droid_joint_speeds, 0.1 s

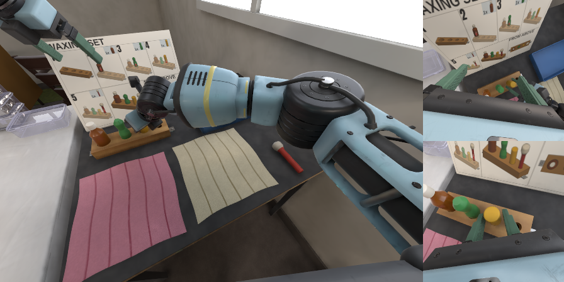R joints 130 -6 -100 65 -103 43 -149, 642 194 65, 45 51 -73, 76 -65 1, 38. L joints 150 44 -91 74 94 -80 17, 692 304 265, 48 -13 -87, -25 -97 0, 110. Torso joints 251. Base. Camera 239 -8 399, 67 -7 -74, -10 -100 0

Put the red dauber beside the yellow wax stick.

[0.28, 0.38, 0.08, 0.65, 0.02, 0.25, 0.29, 0.65, 0.00, 0.00, 0.00, -0.01, 0.00, 0.00, 0.00, 0.00, 0.000, 0.000, 0.000, 0.00]
